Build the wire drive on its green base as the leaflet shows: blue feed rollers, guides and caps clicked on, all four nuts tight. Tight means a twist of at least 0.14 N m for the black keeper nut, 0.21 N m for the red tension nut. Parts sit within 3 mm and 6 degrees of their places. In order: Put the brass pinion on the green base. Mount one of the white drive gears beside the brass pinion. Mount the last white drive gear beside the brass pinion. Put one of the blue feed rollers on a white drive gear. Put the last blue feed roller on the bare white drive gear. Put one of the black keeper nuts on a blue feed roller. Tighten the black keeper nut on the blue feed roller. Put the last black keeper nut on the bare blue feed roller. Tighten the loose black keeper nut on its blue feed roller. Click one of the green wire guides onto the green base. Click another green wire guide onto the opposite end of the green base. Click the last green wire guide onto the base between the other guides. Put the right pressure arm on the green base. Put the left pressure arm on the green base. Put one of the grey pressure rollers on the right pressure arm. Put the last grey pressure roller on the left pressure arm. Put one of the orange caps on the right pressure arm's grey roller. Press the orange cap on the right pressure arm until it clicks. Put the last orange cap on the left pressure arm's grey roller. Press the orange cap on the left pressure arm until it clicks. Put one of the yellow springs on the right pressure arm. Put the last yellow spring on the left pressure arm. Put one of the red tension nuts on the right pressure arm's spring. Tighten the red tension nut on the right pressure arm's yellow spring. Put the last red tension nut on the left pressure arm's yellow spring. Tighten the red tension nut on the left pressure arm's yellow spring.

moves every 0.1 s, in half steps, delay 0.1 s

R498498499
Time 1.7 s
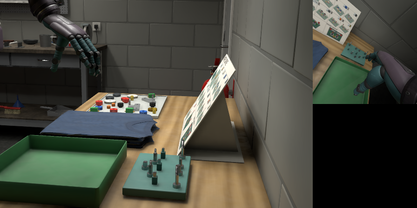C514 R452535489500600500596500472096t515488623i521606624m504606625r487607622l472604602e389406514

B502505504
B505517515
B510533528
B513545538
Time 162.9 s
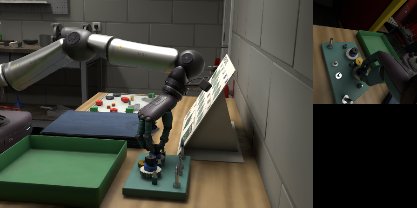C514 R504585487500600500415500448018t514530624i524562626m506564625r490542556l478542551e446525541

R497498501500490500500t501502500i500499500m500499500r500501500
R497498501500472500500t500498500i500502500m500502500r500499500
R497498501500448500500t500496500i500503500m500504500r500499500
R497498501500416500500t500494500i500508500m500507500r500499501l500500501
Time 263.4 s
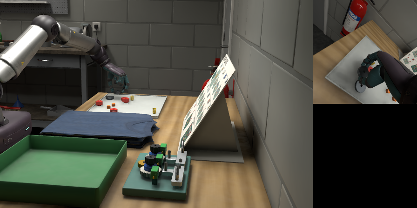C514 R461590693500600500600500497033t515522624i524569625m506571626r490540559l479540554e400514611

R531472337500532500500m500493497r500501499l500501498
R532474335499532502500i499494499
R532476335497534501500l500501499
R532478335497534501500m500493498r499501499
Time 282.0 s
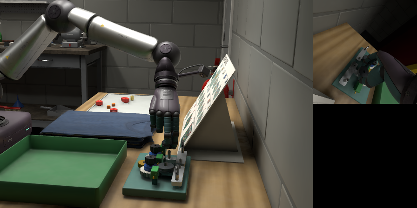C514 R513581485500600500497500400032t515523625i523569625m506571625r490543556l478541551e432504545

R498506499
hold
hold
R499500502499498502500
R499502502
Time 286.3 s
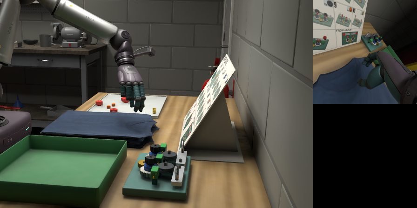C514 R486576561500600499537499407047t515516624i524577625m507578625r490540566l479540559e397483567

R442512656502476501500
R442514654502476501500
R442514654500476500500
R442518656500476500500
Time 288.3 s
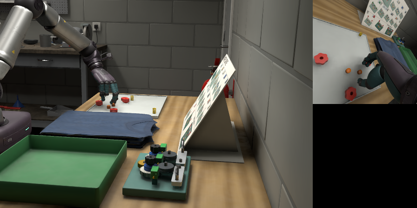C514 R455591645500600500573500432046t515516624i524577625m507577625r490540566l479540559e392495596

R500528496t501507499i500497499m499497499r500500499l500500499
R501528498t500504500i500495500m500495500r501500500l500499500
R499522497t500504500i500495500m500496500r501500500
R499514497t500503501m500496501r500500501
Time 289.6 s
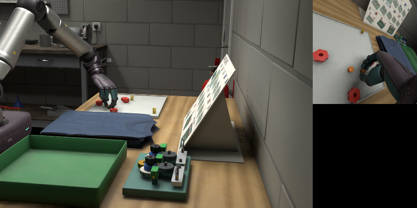C514 R455597645500600500573500432017t516531624i524563625m506564624r490540565l479539558e393497598

Rt500503501i500496501m500496501
Rt500504500m500495500
Rt500504500i500496500m500495500
Rt500505500i500493500m500494500
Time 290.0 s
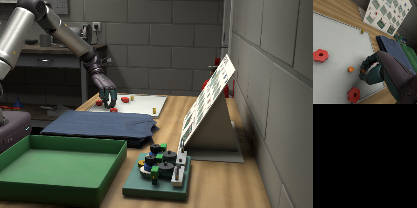C514 R455597645500600500573500432011t515533625i524559626m506559626r490540566l479539559e393497598

Rt500501500m500500499
Rt500504499i499498499m500498499
Rt501510497i499497498m500497498r500500498l500500498
Rt501509497i499499498r500500497
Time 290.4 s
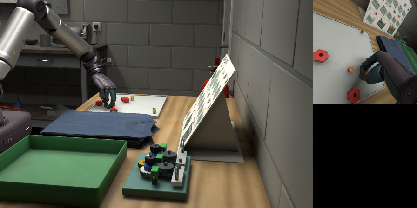C514 R455597645500600500573500432010t515533625i524556626m506558625r490540566l479539559e393497598

Rt501509497i499496498m500495498l500500497
R499494497t501508498r500500497
R500486496i499495499r500500497l500500498
R502476486t501509498l500501498
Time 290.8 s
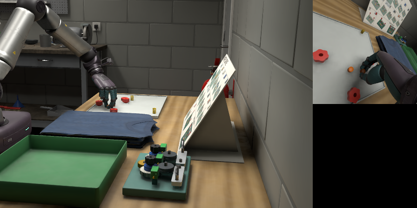C514 R455596645500600500573500432009t515534625i524557625m507558625r490540562l479540556e393497598

R508468466r500501497l501501498
R516464439l501501498e500468456
R525464415l500501498e499460443
R530466389t501510497r499501498e496456430
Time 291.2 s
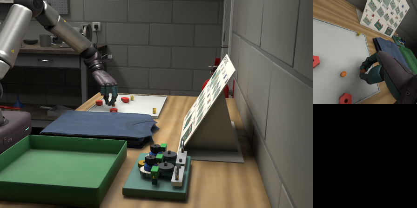C514 R457592639500600500573500432008t515534625i524557626m507557625r490541559l479541554e393494594

R537470368500502500500i499495498l500501498
R542472352
R543474344t501511497m499495498r500501499
R545476340m499494498
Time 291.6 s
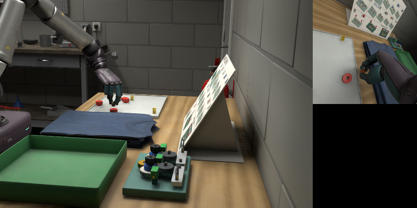C514 R464587617500600500573500431008t515534625i524557626m507558625r490541557l478542552e392486582

R543476340r500501499
R544478342t502511497i499494498r500501499
R544480342
R544484342
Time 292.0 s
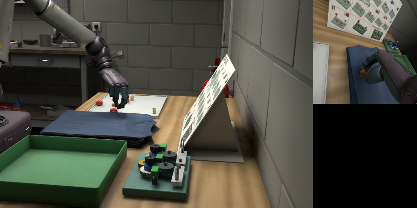C514 R472583590500600500573501431008t515534625i524557626m506557626r490543556l478542551e389481569

R543484340
R542486341
R542486341
R544486342
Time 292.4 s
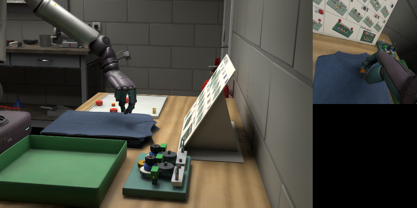C514 R480581564499600500573501431007t515534625i524557626m506557626r490543556l478542551e388479561

R545486340499502497500
R545488340
R543490340
R543492340500502500500
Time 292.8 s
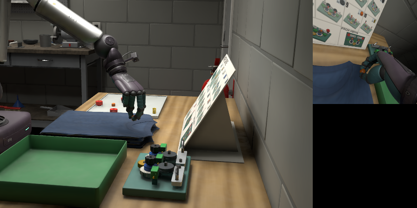C514 R488579537500600500572500431007t516534625i524557626m506557626r490543556l478542551e391479556

R545492340
R545492340
R545494340
R542496341
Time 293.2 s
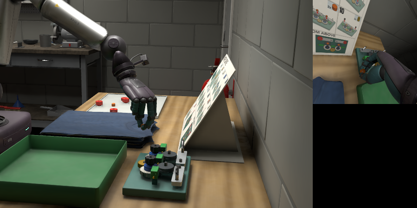C514 R496578510499600500572501430007t516534625i524557626m506557626r490543556l478542551e399481549

R543500340
R540502347
R538504359
R532508379
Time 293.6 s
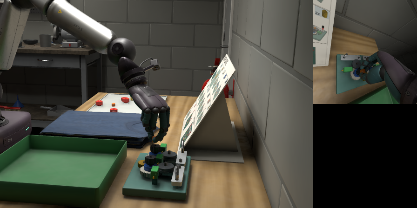C514 R504578484499600500572501430007t516534625i524557626m506557626r490543556l478542551e409486537

R527510400
R520514426
R513516451
R506516472
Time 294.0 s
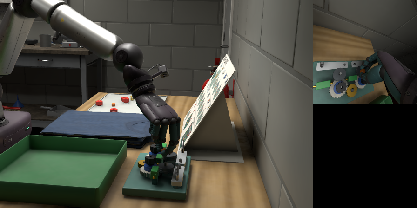C514 R509580468499600501572501430007t516534625i524557626m506557626r490543556l478542551e416493526

R501512487
R500508496
hold
hold
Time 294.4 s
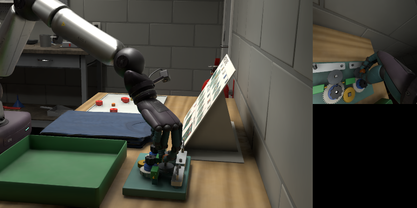C514 R510582465500600500572500430007t516534625i524557626m506557626r490543556l478542551e418495523

hold
hold
hold
R497498501
hold
R497498503
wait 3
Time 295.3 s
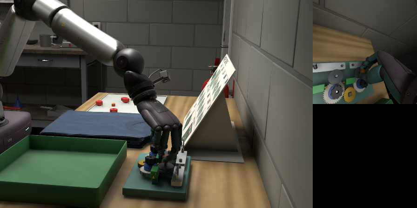C514 R509582465500600500572500430007t516534625i524557626m506557626r490543556l478542551e418495524

R498500499
R498502499
R498504499
R498504499
R498506499
R498508499
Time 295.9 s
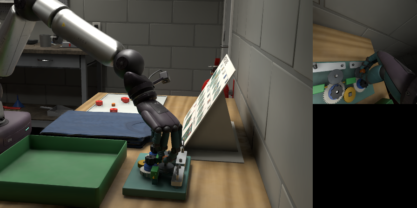C514 R509583465500600500572500430007t516534625i524557626m506557626r490543556l478542551e418495523

R498508499
R499508502
hold
hold
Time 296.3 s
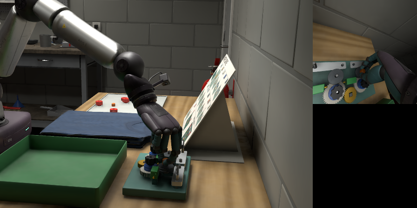C514 R509585465500600500572500430007t516534625i524557626m506557626r490543556l478542551e418495523

hold
R498498499
hold
hold
Rt500506498i499497499m500498499
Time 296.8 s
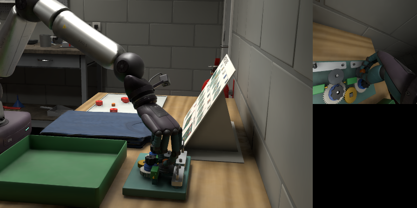C514 R510585465500600500572500430007t516534625i524557626m506557626r490543556l478542551e419496523

R497496501t500501500i500499500m500499500
R497490501t500498500i500502500m500502500
R499482502t500496500i500504500m500504500
R499476502t500494499i500508499m500508499r500499502l500499501
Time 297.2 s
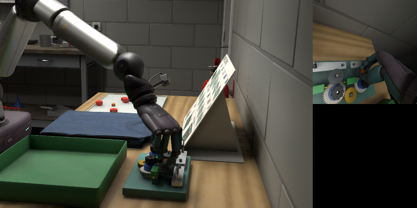C514 R509585465500600500572500430010t515533625i525557626m506558626r490543556l478542551e418495523

R499474502i499507500r500498504l500500503
R498480499t500499500i499504500m500504500r500499503l501498505
R498488499r500499506l500499503
Rl501497504
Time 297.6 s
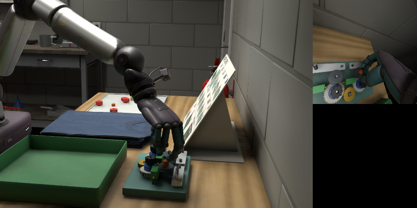C514 R510581465500600500572500430022t515528624i524565626m506565625r490541559l478541554e417494524

Rm501499500r500499505
Rr500500502l501499503
Rr500500502
Rt500506500i500495500m500495500
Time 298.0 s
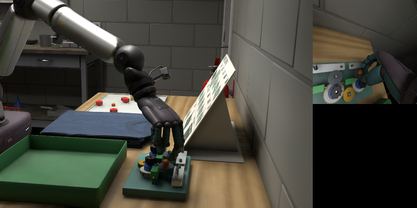C514 R510580465500600500572500430021t515529625i523565626m507564625r490540565l479538558e417494524

R497500501
R497502501t500506500i500494500m500495500l500500501
Rt500506500i500494500m500494500
R498504499t500505500i500494500m500495500
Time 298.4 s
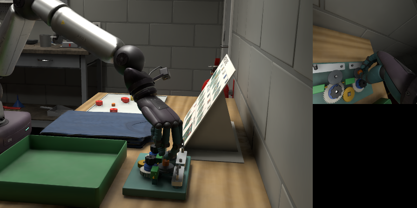C514 R510581465500600500572500430009t515535625i523559626m507559625r490540566l479539559e417494524

R500506500t500505500i500494500m500494500
R498512499t500506500i500494500m500494500
R498516499t500509497i499495498m499495498r500500499l500501499
R497522501t502521492i498489496m499490495r500500497l500500498
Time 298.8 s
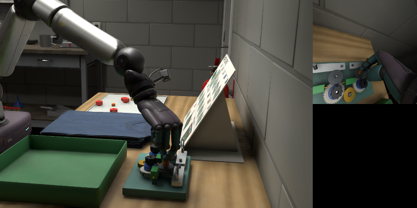C514 R510582465500600500572500430000t515541625i524553626m507552626r490540566l479539560e418495524

R497524501t503528487i496486494m499487493l501500497
R499528502500502500500t503526488i497488495m499489494r500500497l501500497
R498532499t502519492i498492496m500493497r500500497
R499534497t502512495i500494497m502498499r500500497l500501498
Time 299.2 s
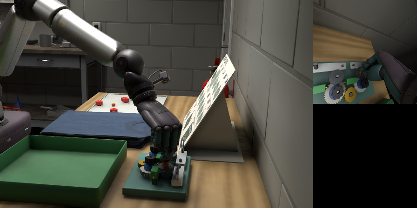C514 R510583466501600500571499430000t514545624i523550625m504547623r490540563l479539556e418495524

Rt501506498i499497499m501500500r500501498
Ri499497499r500501500
Rt501506498l500500501
Rr500500501
Rr500500501
R498530499i499497499
R498508499t501501499i500501500m501504501r500500502l500500501
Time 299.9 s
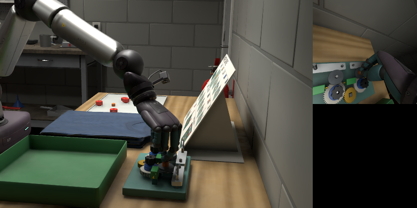C514 R510583465501600500571499430000t515544624i524551625m506549624r490541562l479540556e419495524

R498486499t500491500i502511501m501512501l500500502
R500476500t500484501i500513501m501517502r500499503
R498468504i500514500m500515502r500500502l500500502
R492466523i499507499r500500502
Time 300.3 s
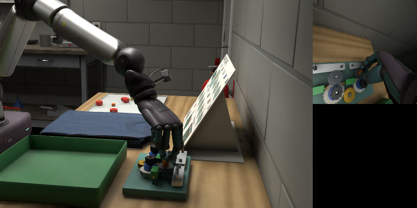C514 R510581465500600500571500430013t515534624i525561626m507562625r490540564l478540558e418495524

R485472544t500496500
R478476574l501500501e469468541
R472482597
R465486627500498500500l500499501
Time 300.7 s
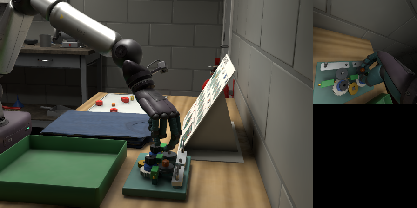C514 R508577473500600500571500430023t515528624i524566625m506566626r490541566l479540559e415491528

R460490649
R456494662
R455496666
R455500666
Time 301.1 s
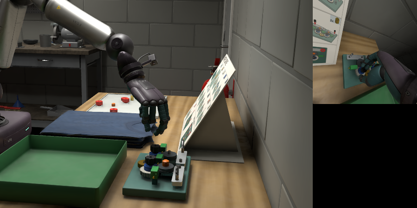C514 R501575498501600500572499430024t515527624i524566625m506566626r490541566l478539560e406484541

R457502667
R456504669
R454504668
R454504668
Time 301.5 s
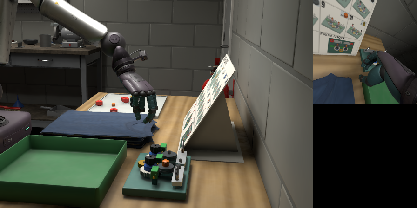C514 R494576527501600500572499430024t515527624i524566625m506566626r490541566l478539560e396480552

R455506666
R455506666
R455508666
R455508666502498501500
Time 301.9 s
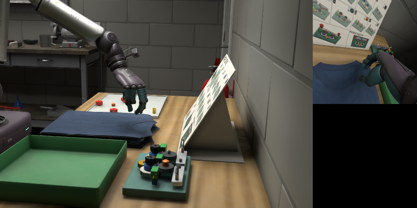C514 R486577555500600500572499430024t515527624i524566625m506566626r490541566l478539560e390479558

R455510666
R455512666
R455512666
R455512666
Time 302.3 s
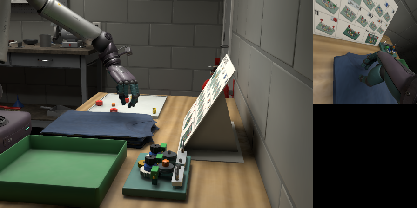C514 R479578583500600500572500431024t515527624i524566625m506566626r490541566l478539560e389480565

R455512666
R455514666500498500500
R455516666
R455520666e523544580
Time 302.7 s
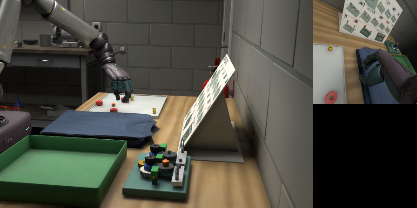C514 R471581612500600500572500431024t515527624i524566625m506566626r490541566l478539560e391484576

R454522663
R457522651
R461522636
R467522612
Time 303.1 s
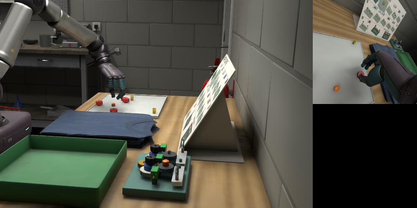C514 R464584639500600500573499431024t515527624i524566625m506566626r490541566l478539560e395492590

R475524592
R481522562
R487522538
R494516519
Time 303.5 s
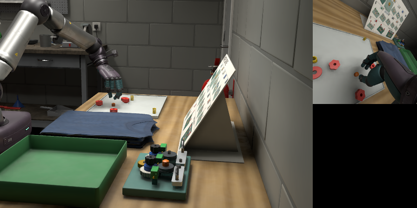C514 R460589654500600500573499431024t515527624i524566625m506566626r490541566l478539560e396500601

R497512507
hold
hold
hold
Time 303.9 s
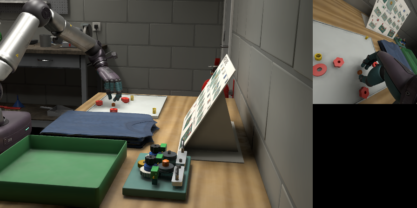C514 R459591656500600500573500431024t515527624i524566625m506566626r490541566l478539560e396502603

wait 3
R499498497
hold
hold
R498510495
R498520495500498500500
R498528495
R497526497
